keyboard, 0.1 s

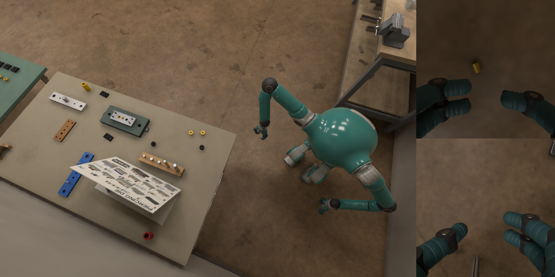R 377 1585 720, 4 100 3, 74 -1 -67, 40, tips 0 -29 145, 12 28 146, -12 28 146. L 883 1880 195, -1 100 2, -39 1 -92, 29, tips 0 24 130, 12 -22 131, -12 -22 131. Base. Camera 1983, -2 92 40, 100 2 0

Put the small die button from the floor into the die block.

L> d1 f9 w4 q4 x1
